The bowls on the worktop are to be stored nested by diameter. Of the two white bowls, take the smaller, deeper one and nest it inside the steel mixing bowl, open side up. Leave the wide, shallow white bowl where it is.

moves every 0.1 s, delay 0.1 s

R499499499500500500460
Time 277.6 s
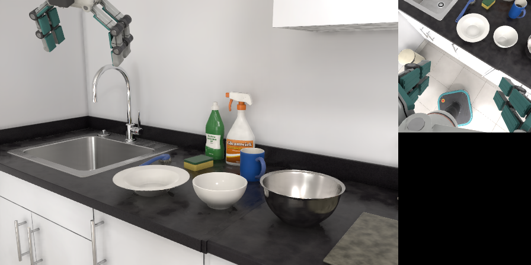C513 R450502416498585553595518475120e368400313

R505504498501499500460
R515512497503497499460
R525520497504495499460
R533527497505494499460
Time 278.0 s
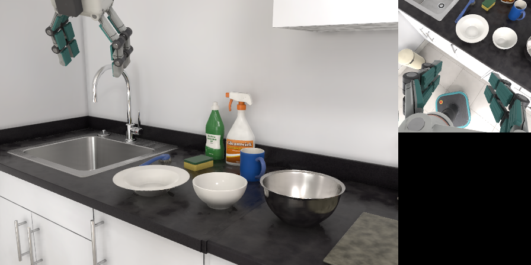C513 R454506415497583556596518478081e371398318

R536530498505493498461
R535530499505493498500
R533531502504493497500
R531532507503493496500
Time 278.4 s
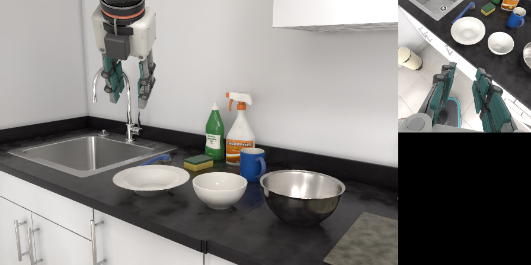C513 R470520416492578562598517490040e398392338

R528533513501493496500
R525535520499493495500
R521534526499493495500
R518532531498494494500
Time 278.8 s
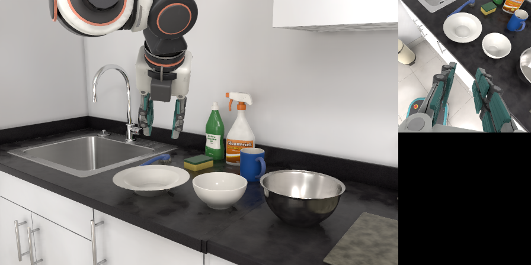C513 R483536423491577563599511502040e429397354

R515530534496495494500
R511529537496496494500
R510527539496496493500
R509526540495496493500
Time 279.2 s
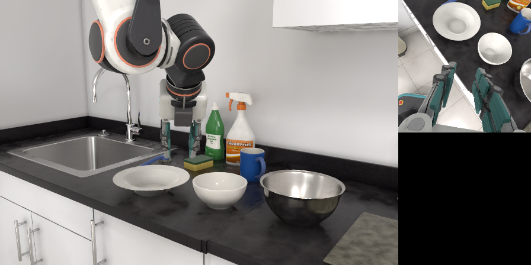C513 R490550440493581559600502509040e445407369

R507526540495496493500
R507526541496496493500
R507525541496497493500
R506524539495497493500
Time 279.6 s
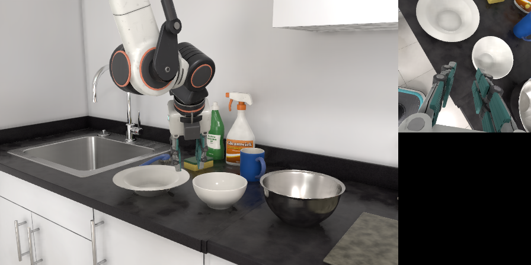C513 R494563459498585552598493516040e451417384

R505521534496497494500
R504516526497498495500
R503510517498499496500
R501503507
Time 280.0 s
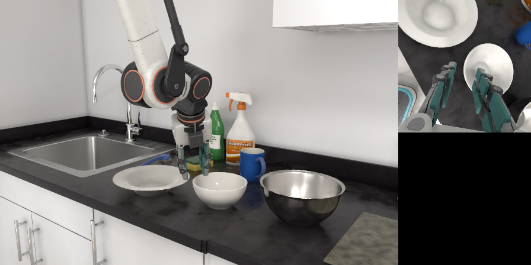C513 R496573473503588546597486520040e452427396

hold
hold
hold
hold
R498497499
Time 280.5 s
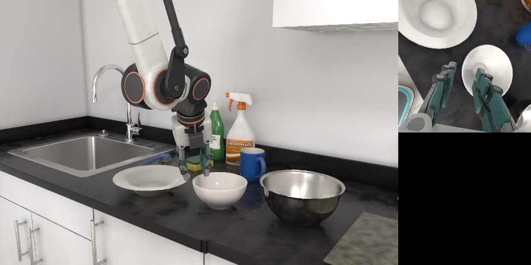C513 R496573474504589546597485520040e452428398

hold
hold
hold
R500505502
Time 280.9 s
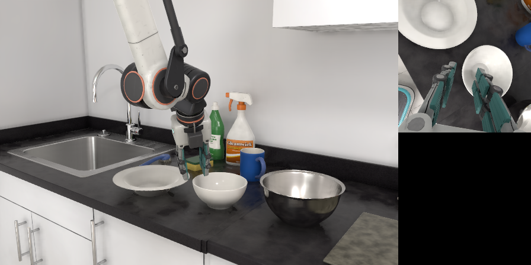C513 R496573474504589546597485520040e452428398

R500513506
R500517509500499500500
R500518510
R500518509
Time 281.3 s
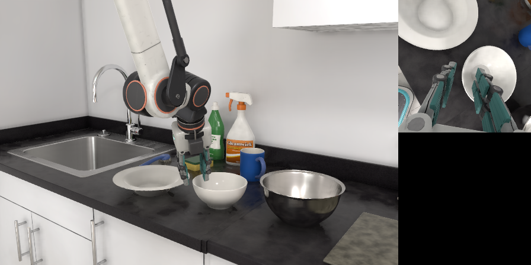C513 R496578477504589546597485521040e454433401

R500516508
R499512506
R499507504
R499503501
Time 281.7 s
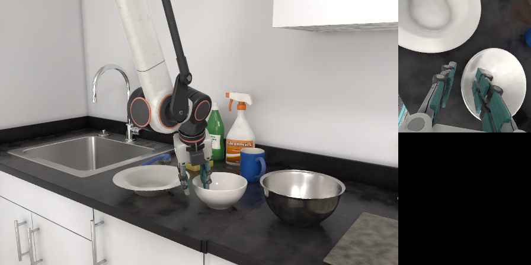C513 R497586481504589546597485521040e456440406

hold
hold
hold
R499498499500500500460
hold
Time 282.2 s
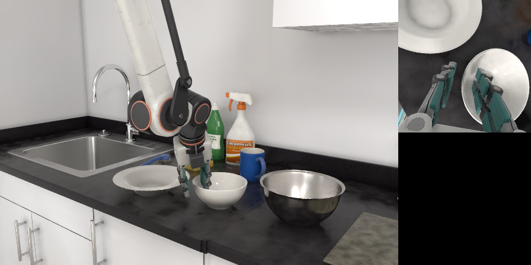C513 R497587482504589546597485521040e456441407

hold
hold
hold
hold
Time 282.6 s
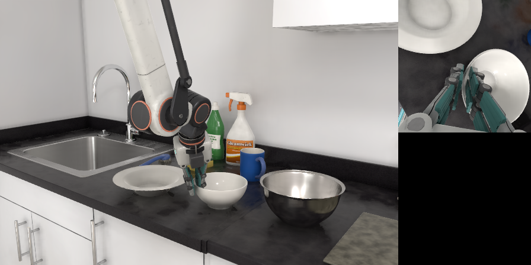C513 R497587482504589546597485521012e456441407

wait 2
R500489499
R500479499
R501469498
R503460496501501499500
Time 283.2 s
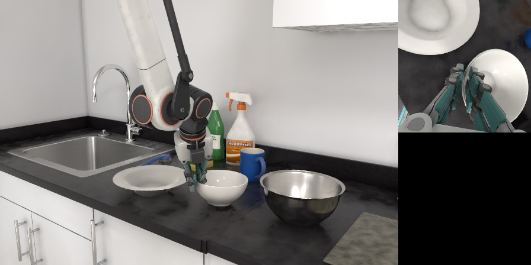C513 R497583482503589546597486521013e455438405

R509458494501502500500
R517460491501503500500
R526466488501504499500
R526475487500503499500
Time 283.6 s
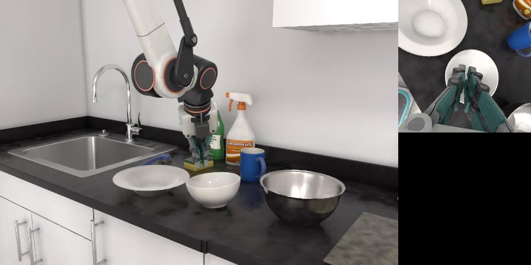C513 R501566480504589546597486519000e450426396

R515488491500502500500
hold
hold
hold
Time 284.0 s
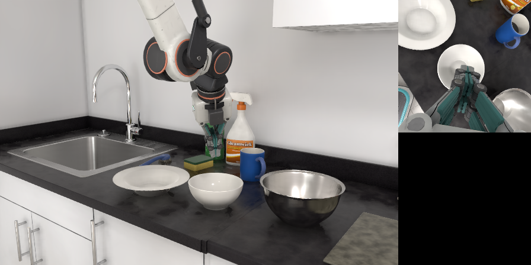C513 R509560476506589546598486516000e451422392

hold
R492505497500499500540
R484513496500498500500
R480516496500498500500
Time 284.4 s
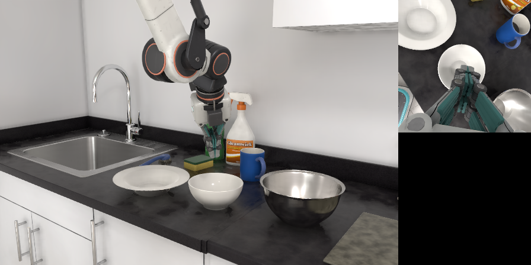C513 R507561476506589546598485516000e451423392

R479518496500497500500
R479519497500497500500
R481520498500498500500
R484521501500498500500
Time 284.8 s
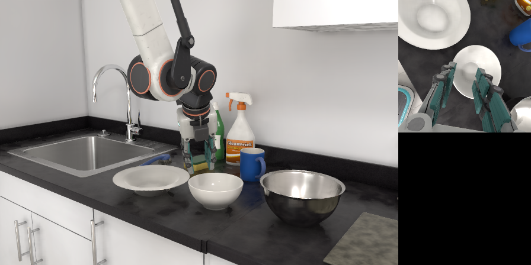C513 R498570475504588546597485520040e451427397

R488523505
R494523508
R499522509
R500517508
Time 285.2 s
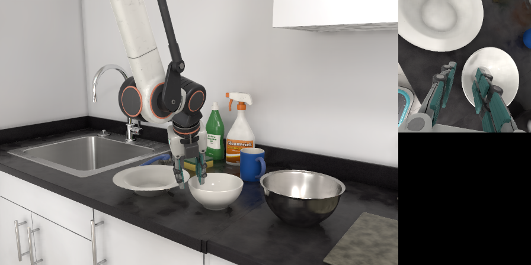C513 R494581477504588547597485521040e453434403

R499511506
R499505502
hold
hold
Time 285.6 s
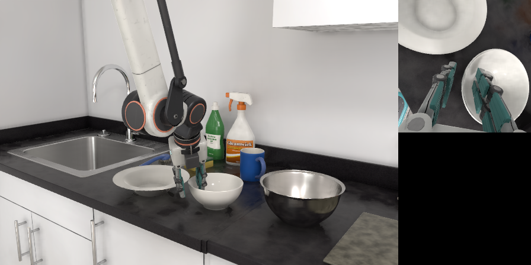C513 R494587481503588546597485521040e455440407

hold
R499498499500500500460
hold
hold
hold
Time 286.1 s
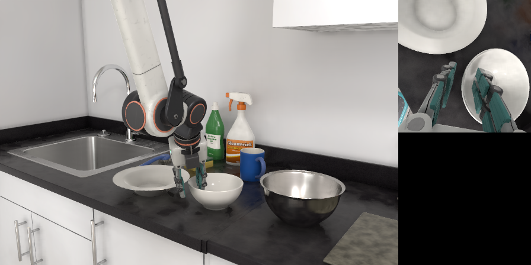C513 R494587480503589546597485521036e455440407

hold
hold
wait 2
R500489499
R500478499
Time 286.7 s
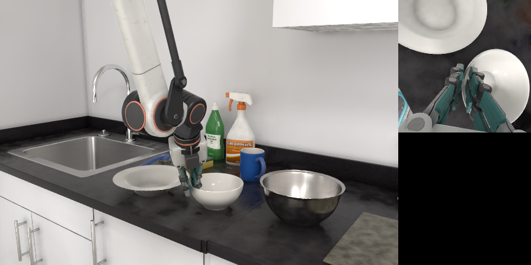C513 R494587480503589546597485521012e455440407

R501467498
R504459496
R512457493501502499500
R520459491501504499500
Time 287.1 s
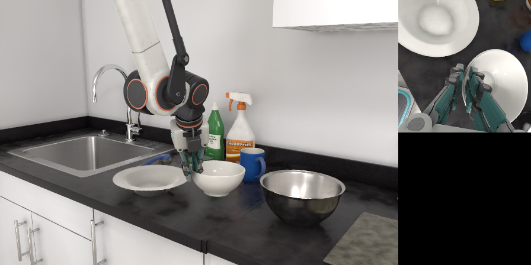C513 R495575480503589546597486522012e451430401

R528466488501504499500
R533474485501504499500
R530483486
R523489488500502499500
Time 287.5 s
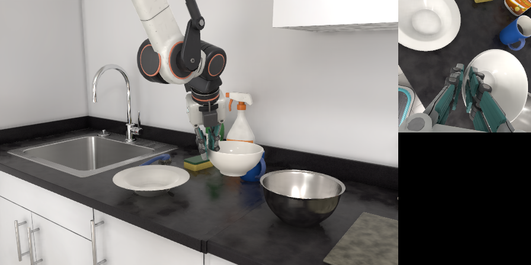C513 R507560475505589546598486516012e450422391

R512493493500501498500
R503496497
hold
hold
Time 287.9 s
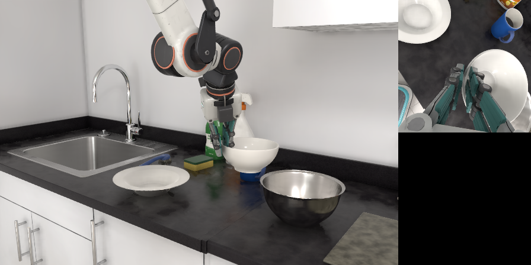C513 R514558472506589546598485515012e452421389

R510498494
R523498488500501499500
R533498483501503499500
R539499481501505499500
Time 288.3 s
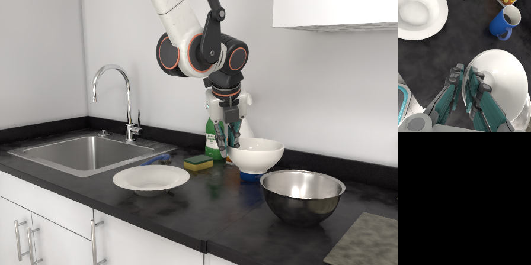C513 R519558470507589546598485514012e454422388

R541504482500505501500
R540510484499505504500
R535518487499505507500
R528525490499504509500
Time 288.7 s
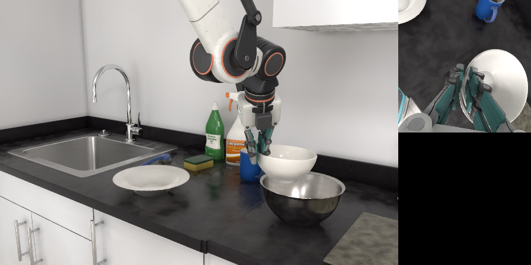C513 R537561463506589545599489507012e464428385

R517527494499502506500
R506526497499501503500
R500522498
R499517499
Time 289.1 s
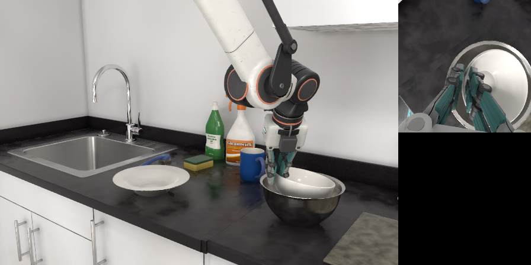C513 R545574460498590544600501503012e474441386

R499512499
R499508498
R499502498
hold
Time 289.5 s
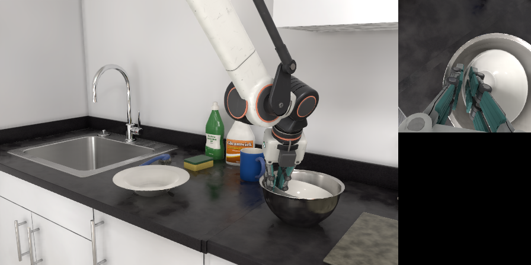C513 R545581460498590543600501503012e476446388

hold
R499499499500500501510
R499499499500500501506
hold
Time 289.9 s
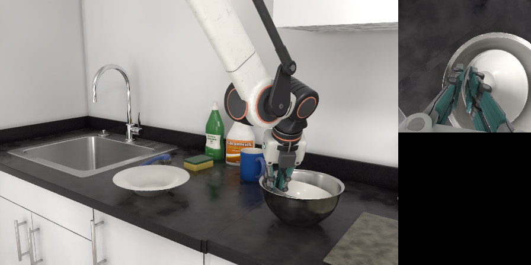C513 R545581460497590543600502503012e477446388

hold
R499496498
R499493497
R499490495
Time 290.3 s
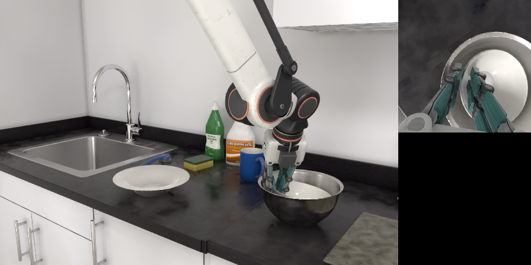C513 R545581460497590543600502503018e477446388

R499488494
R500486493
R500486493
R500485492
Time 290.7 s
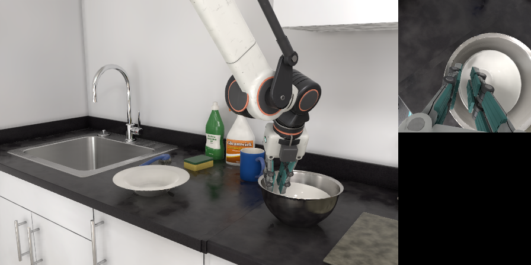C513 R545577458497590543600502503018e475443386

R500483492
R499486493
R499493496
hold
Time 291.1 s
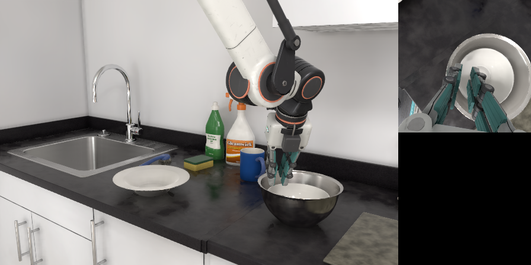C513 R546571455497590543600502503018e473438383

hold
R499498499
R499491495500500500540
R499478489500500500540
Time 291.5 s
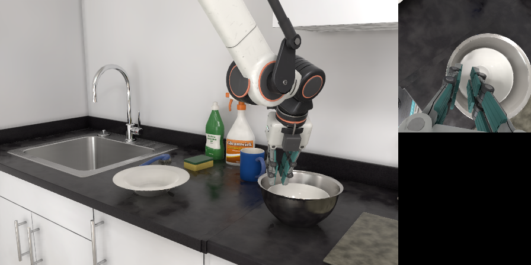C513 R546571455497590543600502503018e473438383

R500468484501500500540
R500463482501500500540
R500465483500500500540
R500471486500500500540
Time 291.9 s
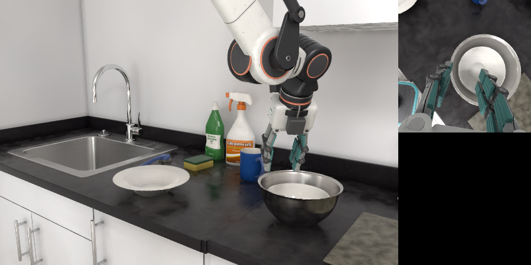C513 R546558449497590544600502503061e469429378

R500481491500500500540
R499491495500500500525
R499497498
hold
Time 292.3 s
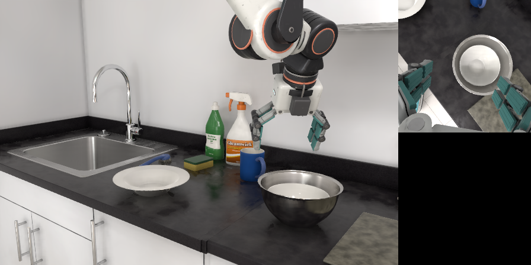C513 R546550445497590543600502503119e466424374

hold
hold
hold
hold
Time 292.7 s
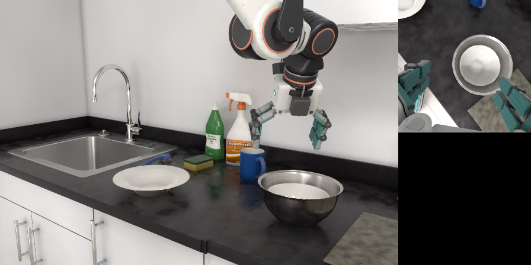C513 R546550445497590543600502503120e466424374

hold
hold
hold
hold
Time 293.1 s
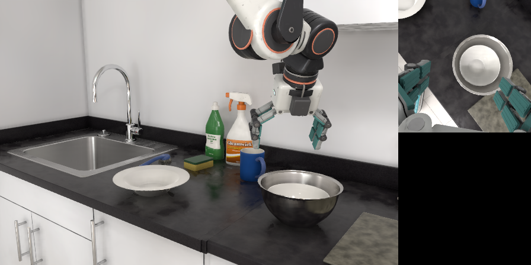C513 R546550445497590543600502503120e466424374

done
